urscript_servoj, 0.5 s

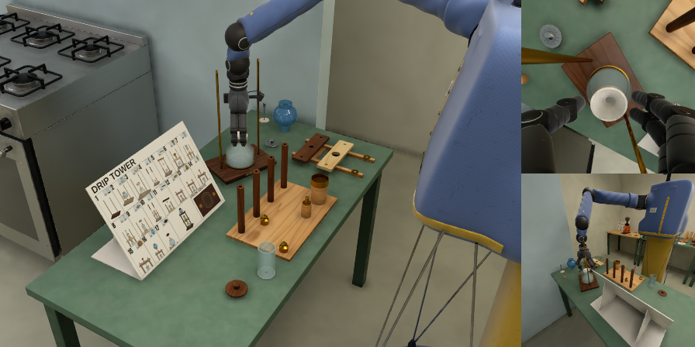R joints 99 32 -126 85 -59 10 26, 854 -271 138, 0 0 -100, -46 89 0, 71, tips 0 -48 176, 15 46 178, -15 46 178. Torso joints 746. Base. Camera 11 1191 1136, 38 -73 -57, -89 -46 0
servoj([1.7268, 0.5635, -2.1972, 1.4913, -1.0368, 0.1704, 0.4559])
rq_move(136)
set_thumb([0.000, -0.048, 0.176])
set_index([0.015, 0.046, 0.178])
set_middle([-0.015, 0.046, 0.178])
set_torso([0.746])
set_base([0.000, 0.000, 0.0000])

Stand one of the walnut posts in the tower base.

servoj([1.8139, 0.5921, -2.1582, 1.6372, -1.1078, 0.1694, 0.5664])
rq_move(135)
set_index([0.015, 0.047, 0.178])
set_middle([-0.015, 0.047, 0.178])
